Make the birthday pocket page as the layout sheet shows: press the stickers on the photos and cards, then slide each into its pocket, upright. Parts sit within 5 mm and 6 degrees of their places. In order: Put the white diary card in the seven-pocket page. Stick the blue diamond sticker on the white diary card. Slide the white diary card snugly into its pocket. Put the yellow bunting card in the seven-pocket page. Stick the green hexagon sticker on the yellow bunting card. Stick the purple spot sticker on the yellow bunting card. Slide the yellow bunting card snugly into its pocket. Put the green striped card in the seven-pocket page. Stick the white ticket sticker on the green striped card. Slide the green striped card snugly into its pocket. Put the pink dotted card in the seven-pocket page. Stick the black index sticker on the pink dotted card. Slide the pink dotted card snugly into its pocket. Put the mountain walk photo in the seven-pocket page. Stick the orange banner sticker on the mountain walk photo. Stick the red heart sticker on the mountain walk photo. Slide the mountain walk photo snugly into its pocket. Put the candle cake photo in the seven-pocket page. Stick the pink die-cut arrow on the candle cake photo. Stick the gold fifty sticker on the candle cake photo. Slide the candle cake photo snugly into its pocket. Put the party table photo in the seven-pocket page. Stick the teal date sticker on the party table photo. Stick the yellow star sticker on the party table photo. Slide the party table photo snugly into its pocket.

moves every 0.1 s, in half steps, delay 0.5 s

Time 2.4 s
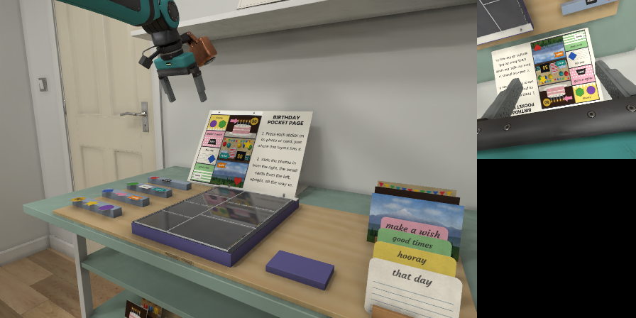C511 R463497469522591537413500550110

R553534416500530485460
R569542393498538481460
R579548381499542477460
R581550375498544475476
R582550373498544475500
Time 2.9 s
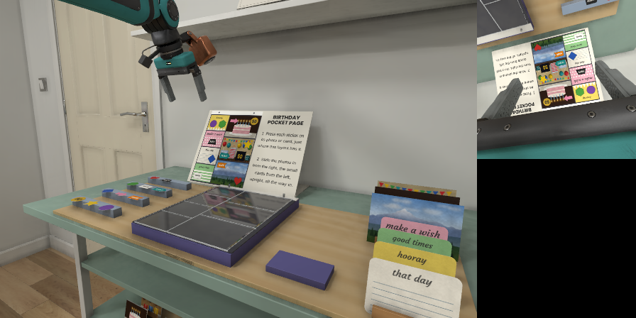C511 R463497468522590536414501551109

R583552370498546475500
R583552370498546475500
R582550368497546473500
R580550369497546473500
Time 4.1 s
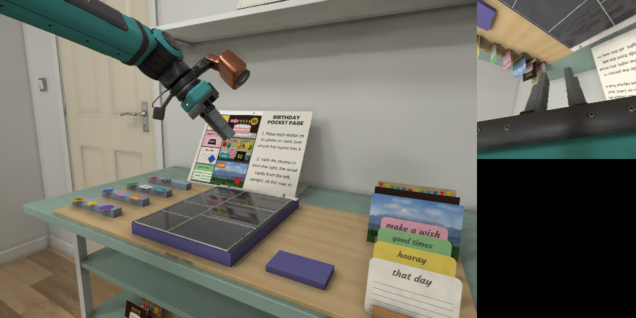C511 R498519416566575506466523591024

R575548367498546475500
R575550367498546475500
R573548368498546475500
R574552370498544475500
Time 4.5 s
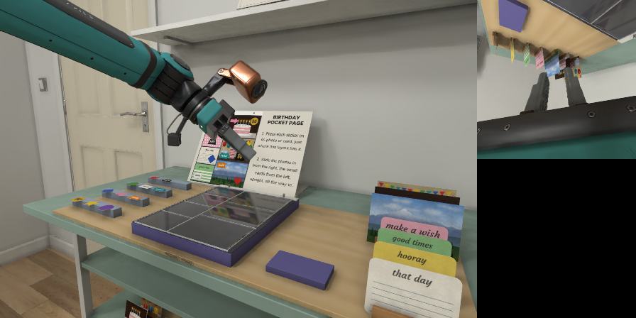C511 R510528396574566488492527596024

R574556374497542477500
R577560386498534481500
R575564402498526486500
R565558424
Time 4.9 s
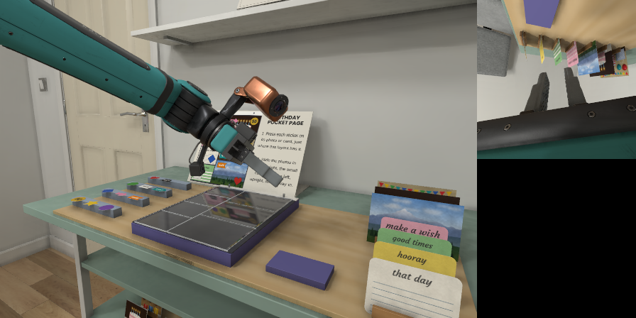C511 R522535376577556469519527595024

R550546445498508495500
R529528468
R515514485
hold
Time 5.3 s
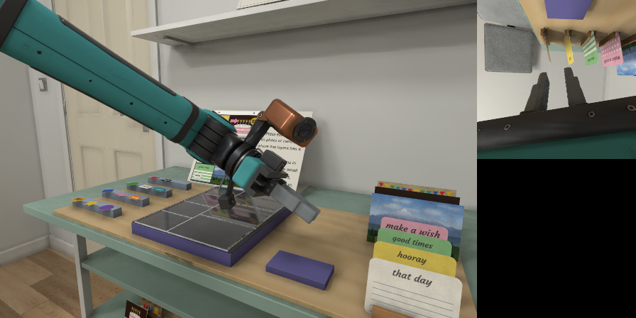C511 R534544357574547452542524588024

hold
R499498498
hold
R500500496
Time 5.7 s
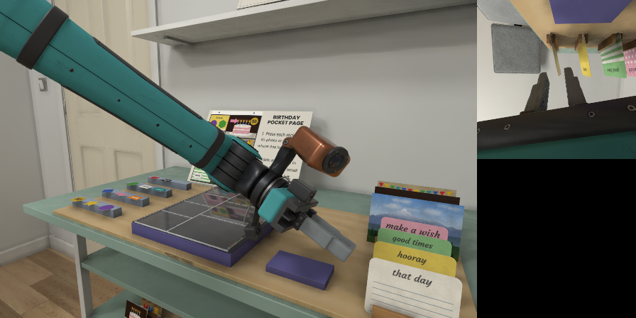C511 R543552347573543447548523585024

R512506488
R525512478
R534516472
R534516474
R524510481
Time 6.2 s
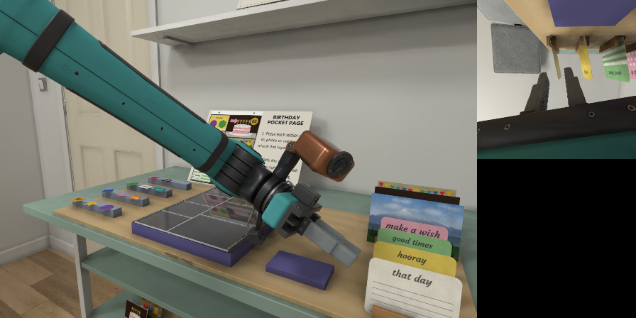C511 R544553347573543447548523584024

hold
hold
hold
R499496498500500500476
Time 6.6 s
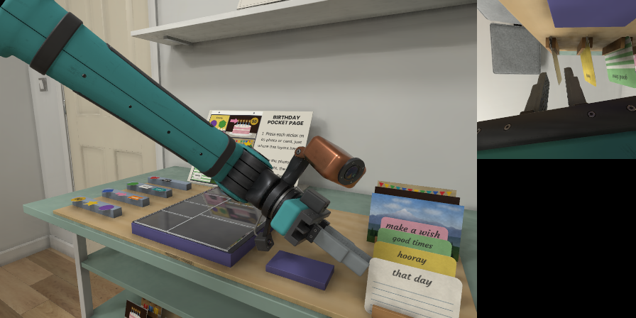C511 R548555344573543447548523584024

hold
hold
R497498499
R497494499
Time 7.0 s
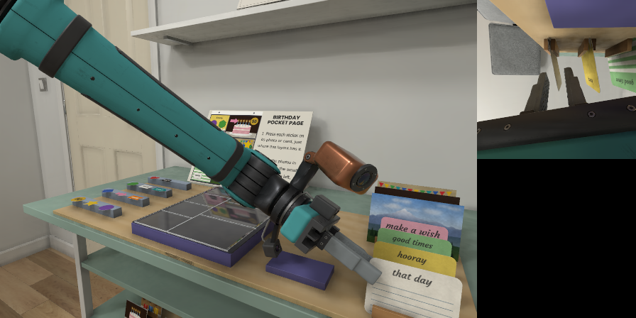C511 R550556342573543447548523584024

R500470504
R498442512
R476422530492496508500
R445418548486492517500
R415430565478488529500
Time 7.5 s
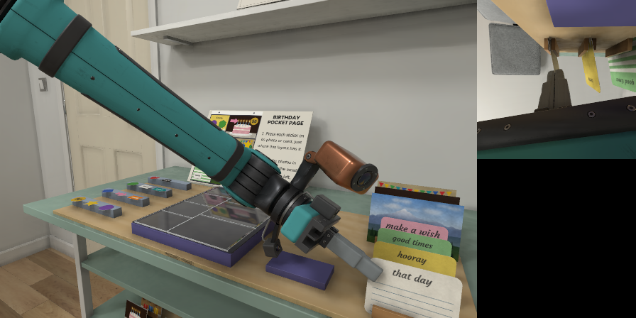C511 R550556342573543446549523584000

R398444575474486535500
R391460585471486539500
R390474592469486540500
R390484598469486540500
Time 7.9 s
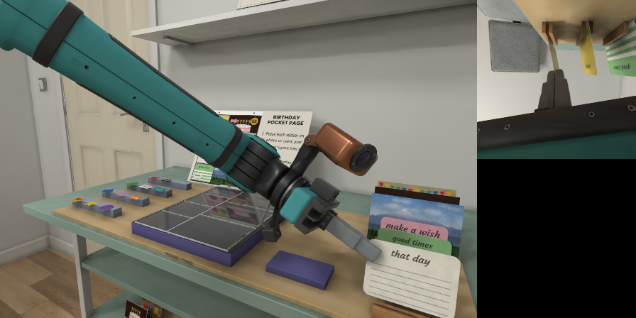C511 R549549345572543446548525584000

R394494603469484540500
R396500607470484541500
R398502610470484541500
R398504610470486541500
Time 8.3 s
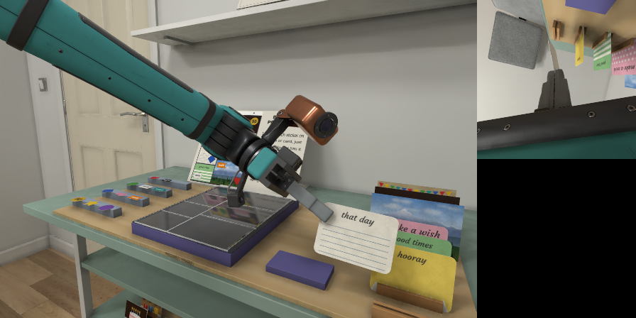C511 R534540356568548445535544583000

R398504610469486540500
R398504610469486540500
R398504612469484540500
R398504612470486541500
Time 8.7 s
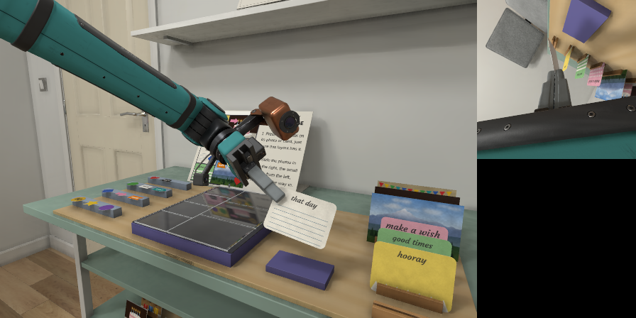C511 R518539372563552442518563576000

R398504612470486541500
R398504610470486541500
R398504610469484540500
R398502610469484540500
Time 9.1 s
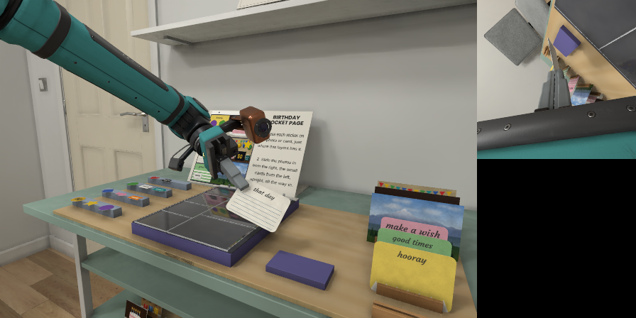C511 R503540389556555438498576565000

R399504609469486540500
R401512604472488536500
R408522595475490533500
R423530573484492522500
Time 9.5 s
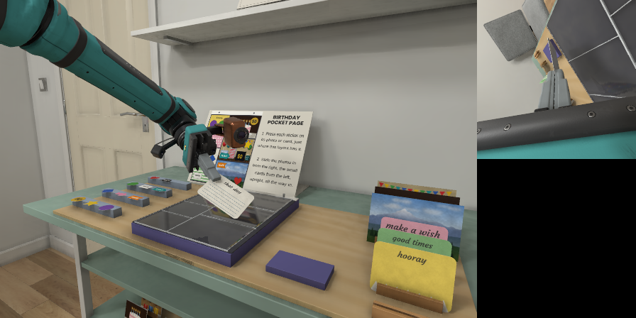C511 R488541406550556433476583551000

R443534549490496513500
R466526526
hold
R493506503
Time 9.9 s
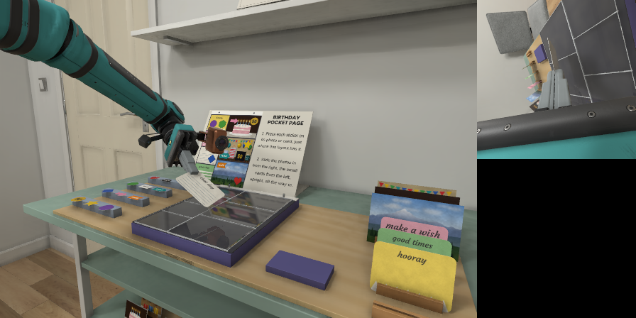C511 R473542422545554429456583535000

hold
hold
hold
R494516501502500504500
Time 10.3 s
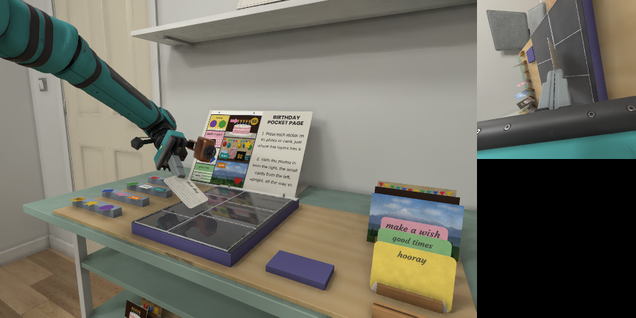C511 R464546430543553427449581529000

R488534503501500506500
R483546505501500508500
R484546507503500507500
R485548506504500509500
R488546503506500508500
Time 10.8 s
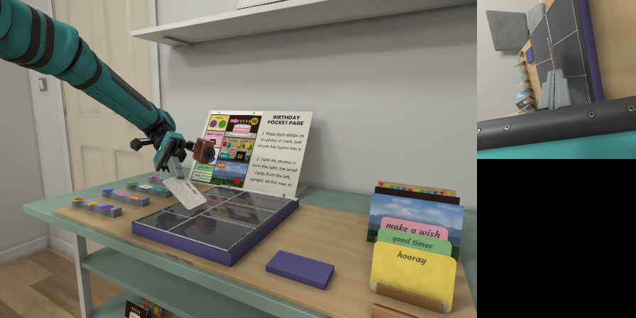C511 R463547431542553426449581529000

R494542501
R497534499505500507511
R501526497
R503520497502500504506
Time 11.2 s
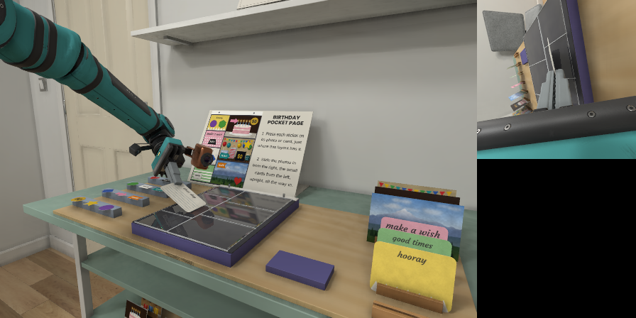C511 R461552432541554427447580529002

R503514497
R501512497
hold
hold
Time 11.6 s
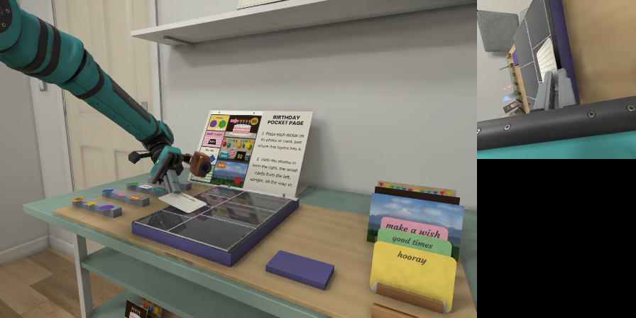C511 R460559432540556427445578530016

hold
hold
R483484512504504500500
R466470528508508499500
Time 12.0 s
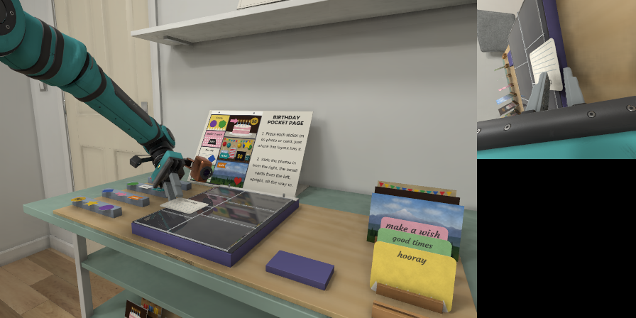C511 R460562432539557428444577531022

R451462532516518497500
R446460530522528495500
R442462523528536494500
R442462521533542495500
R442466521534542494500
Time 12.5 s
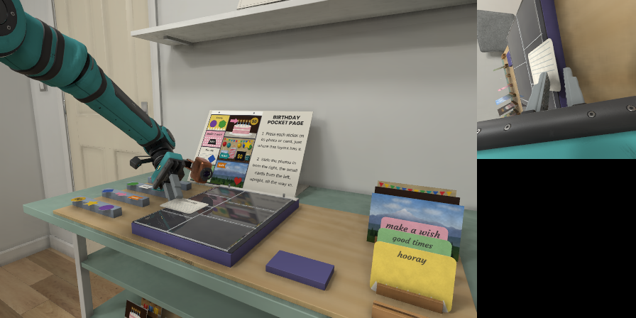C511 R460562432538557428444577531022

R442470523534542494539
R441478524534542494500
R437486525533542495500
R435494526533542495500
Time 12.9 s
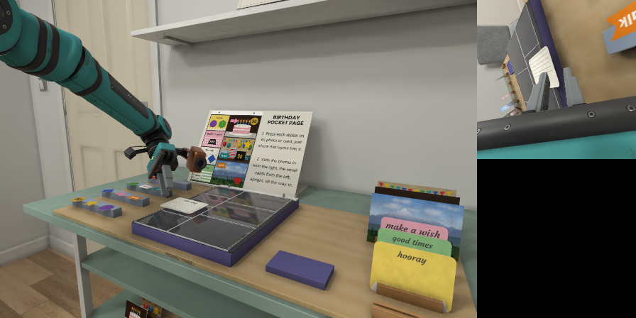C511 R452557437531564430450574545022

R433500527533542495500
R433504527534542494500
R431504528534542494500
R432504530534542494500
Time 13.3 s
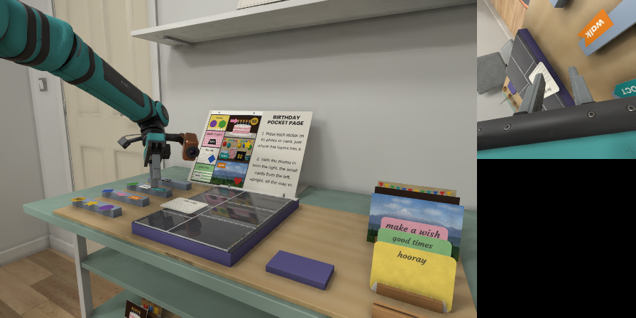C511 R443552441519575437465565567047

R434504529534544494500
R434504529534544494500
R434504529534542494500
R435504531534542494500
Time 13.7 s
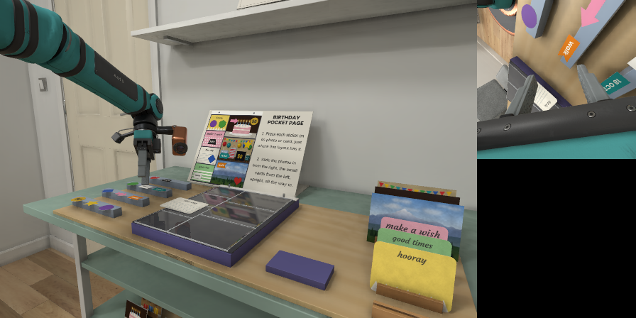C511 R433552445509585448483553583061

R437504532535542496500
R437502530535542496500
R437504530534542494500
R438504529534540494500
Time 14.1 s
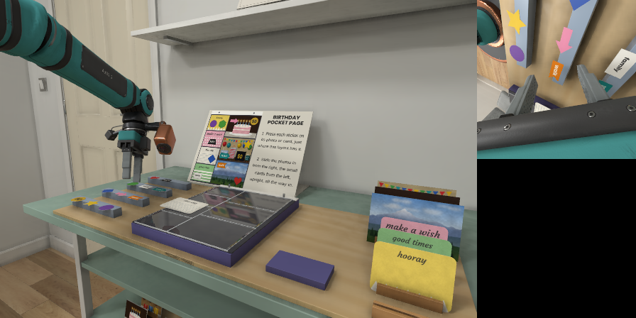C511 R423553449502593462505537593061

R444510527533538495500
R459524520524528496500
R473534514516518497500
R487532506
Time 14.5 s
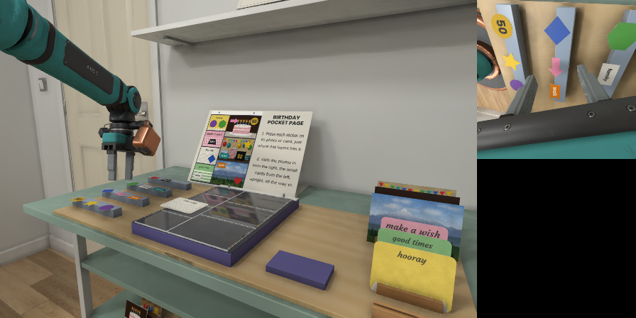C511 R413554454499598480527520594061

R495520502
hold
hold
hold
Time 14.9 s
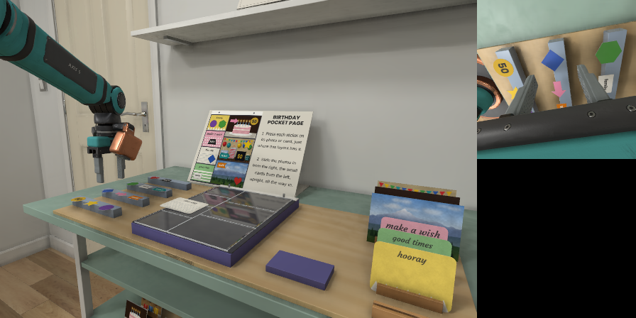C511 R404556459500600496546503589061

hold
hold
hold
R504498498
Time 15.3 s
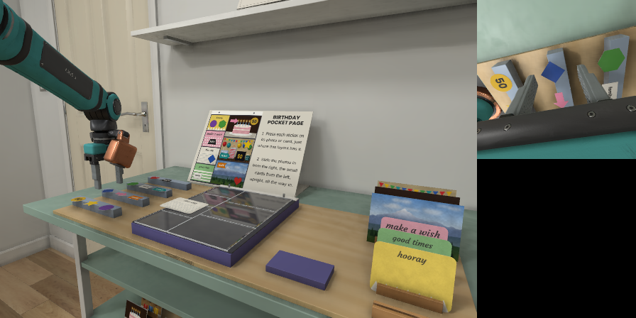C511 R403560460500600500550500587061

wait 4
R499506498
R499516498500502500500
R499522498
R501522497
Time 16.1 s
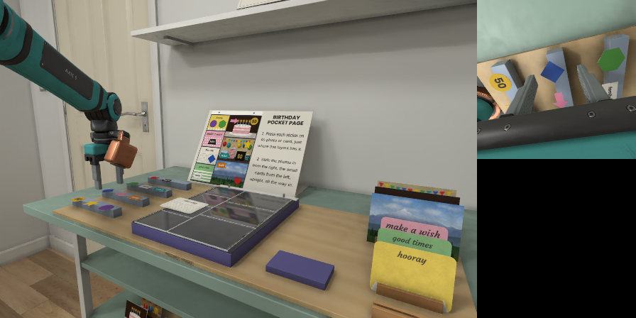C511 R403561460500600500550500587061

R501514497
hold
hold
hold
R500498500501500502497
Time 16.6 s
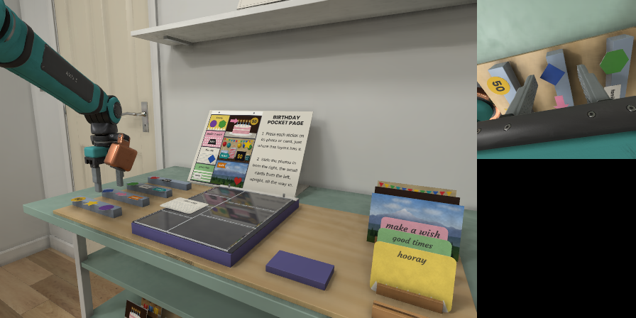C511 R403563460500600500550500587061

hold
R500498500500500500497
R501498497
R501498497500500500497
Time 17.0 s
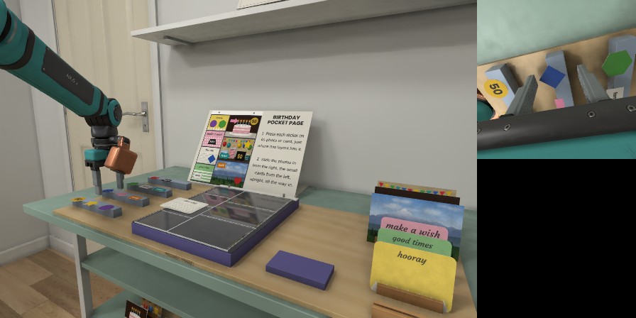C511 R403565460500600500550500586061

hold
R502498499502500499497
hold
R499496498500500500497
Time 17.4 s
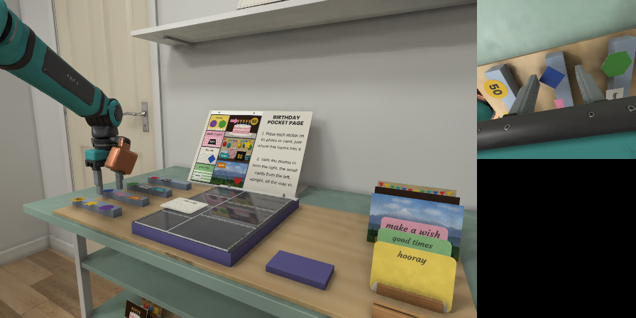C511 R403565460500600500550500586055

hold
R499496498500500500497
R501498497
R501498497500500500497
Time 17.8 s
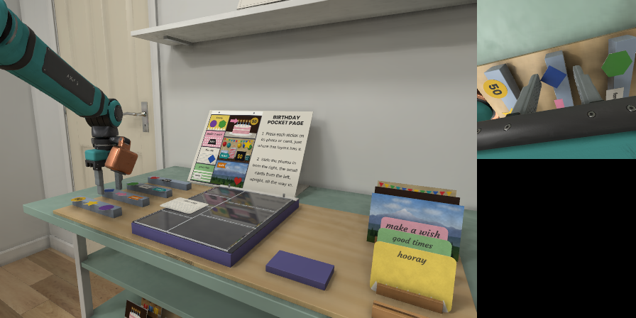C511 R403565460500600500550500586049

hold
R501498497500500500496
hold
R499486498
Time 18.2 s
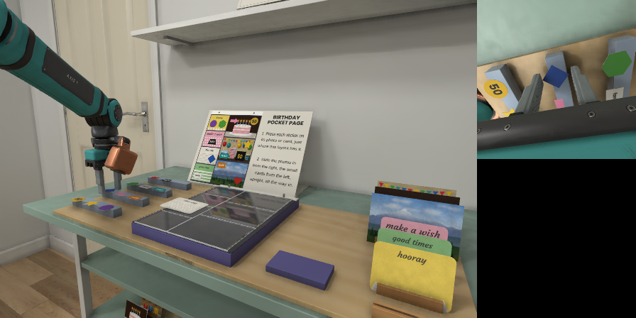C511 R403565460500600500550500586043

R499468498
R515450489
R544440472
R577446451
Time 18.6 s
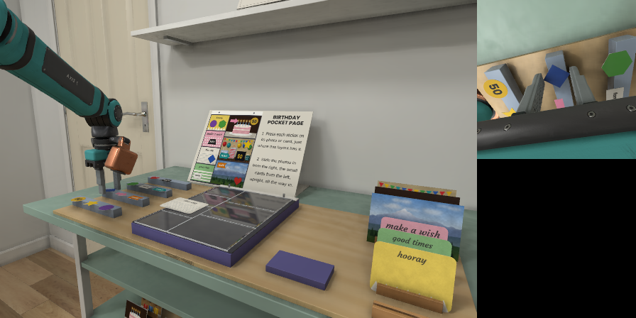C511 R403565460500600500550500586039

R604464433
R619482422
R626492419
R629498415
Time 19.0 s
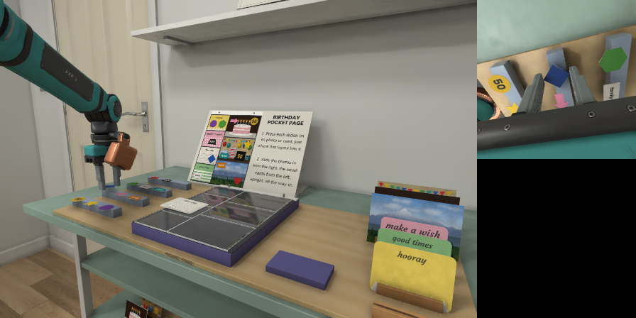C511 R404560459500600500550500586039

R629498415
R631500415
R631498415
R632500416
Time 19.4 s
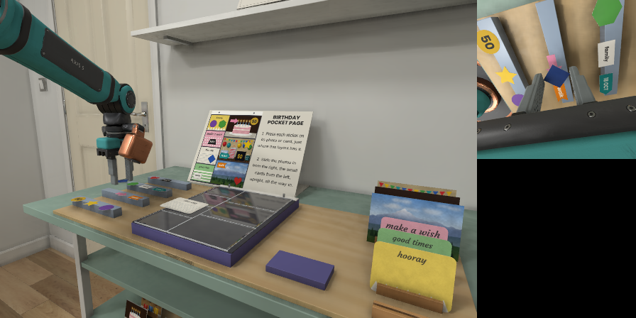C511 R419555450500600500550500586039

R631498415499498498500
R628500418
R624502420
R604512433
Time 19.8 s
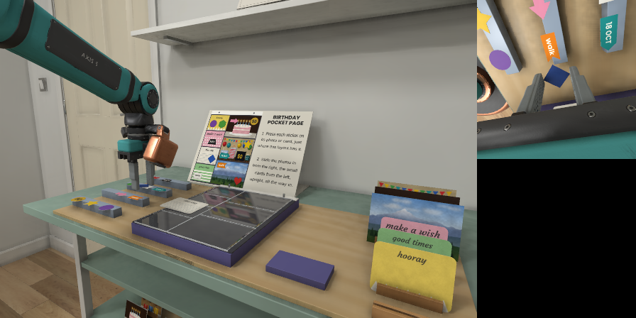C511 R439555438499600500550500586039

R572526451
R540530472
R519524488
hold
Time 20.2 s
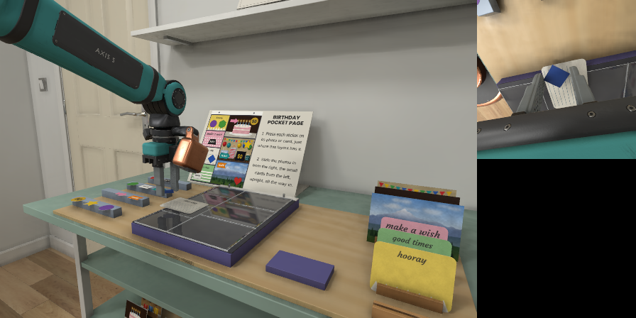C511 R459555425499600500550500587039

hold
hold
hold
hold
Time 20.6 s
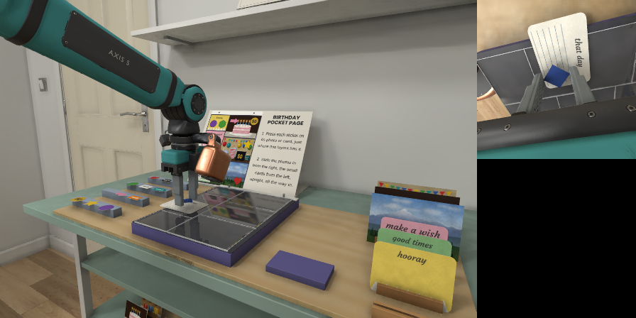C511 R470559418499600500549500587039

hold
R497498499
hold
R496498500
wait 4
R501502497500504500500
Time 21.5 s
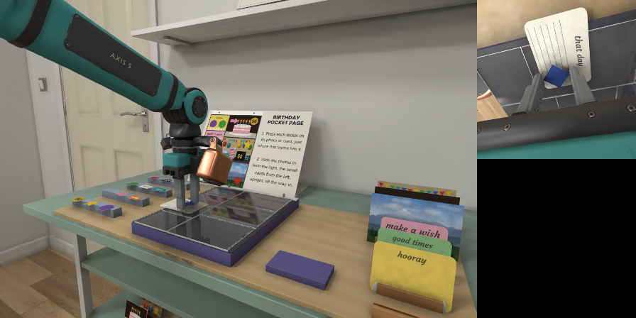C511 R471560418500600500549500587039

R501506497500508500500
R502508499
R500508500
hold
R499502498502500499503
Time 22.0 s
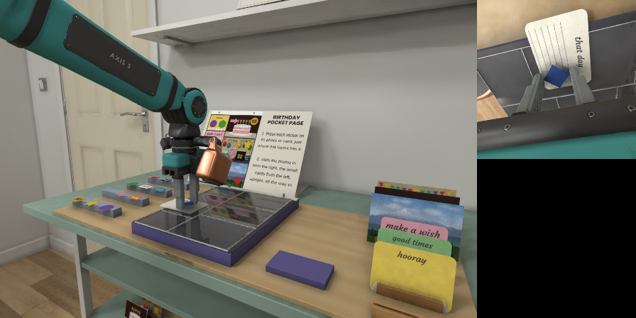C511 R470560418500600500549500587039

hold
hold
R499494498
R499492498
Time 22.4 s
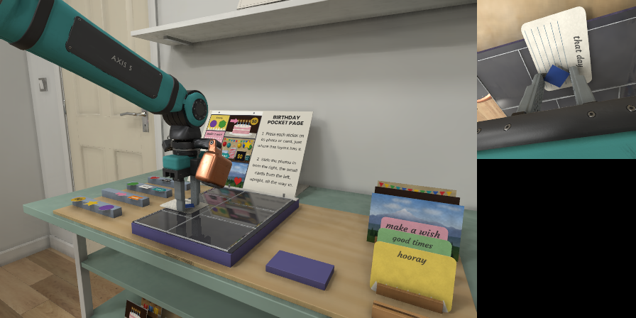C511 R471561418500600500552500585039

R499490498
R497492499500500500460
R497494499500500500460
R497498499500500500461
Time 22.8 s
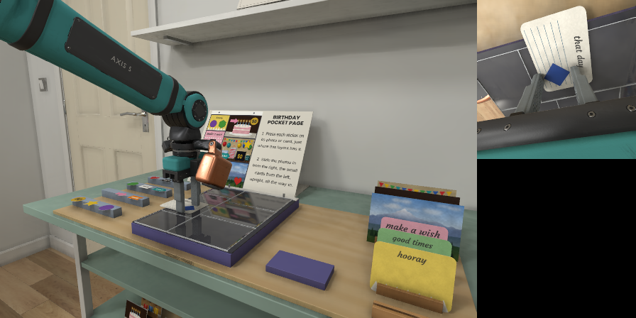C511 R471562418500600500552500585042

R499500498
R499504498
R499506498
R499508498
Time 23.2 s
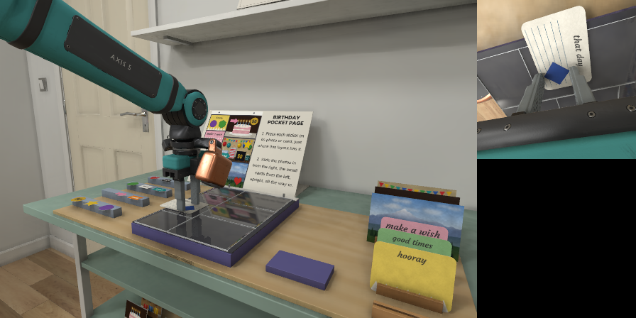C511 R471561418500600501552500585028

hold
hold
hold
R490488507
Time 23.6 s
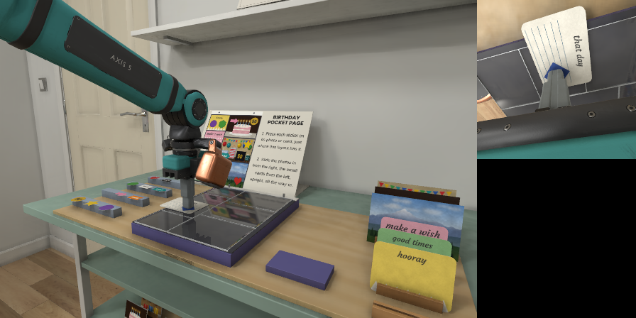C511 R471561418500600501552500585000

R478474519500498500500
R455472537500496500500
R437480551500494500540
R436492554500494500540
R446496547500496500540
R465496530500496500540
